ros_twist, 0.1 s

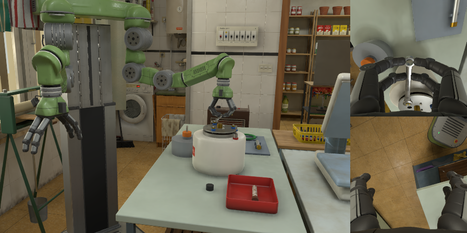R 511 -378 207, 0 -1 -100, -38 92 -1, 126, tips 19 -86 139, 18 86 140, -18 86 139, -18 -86 139. L 466 414 182, 3 -4 -100, 86 50 0, 13, tips 18 16 130, 18 -13 130, -18 -10 131, -18 12 131. Base. Camera 1479 -674 503, -76 61 -21, 62 78 1

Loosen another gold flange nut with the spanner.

right_twist: {linear: {x: 0.000, y: 0.000, z: 0.000}, angular: {x: 0.00, y: 0.00, z: 0.00}}
right_gripper: {position: 0.126}
right_thumb: {thumb_x: 0.000, thumb_y: 0.000, thumb_z: 0.000}
right_index: {index_x: 0.000, index_y: 0.000, index_z: 0.000}
right_middle: {middle_x: 0.000, middle_y: 0.000, middle_z: 0.000}
right_ring: {ring_x: 0.000, ring_y: 0.000, ring_z: 0.000}
left_twist: {linear: {x: -0.090, y: -0.063, z: 0.003}, angular: {x: 0.10, y: -0.02, z: 0.81}}
left_gripper: {position: 0.000}
left_thumb: {thumb_x: 0.000, thumb_y: 0.000, thumb_z: 0.000}
left_index: {index_x: 0.000, index_y: 0.000, index_z: 0.000}
left_middle: {middle_x: 0.000, middle_y: 0.000, middle_z: 0.000}
left_ring: {ring_x: 0.000, ring_y: 0.000, ring_z: 0.000}
cmd_vel: {linear: {x: 0.000, y: 0.000}, angular: {z: 0.00}}
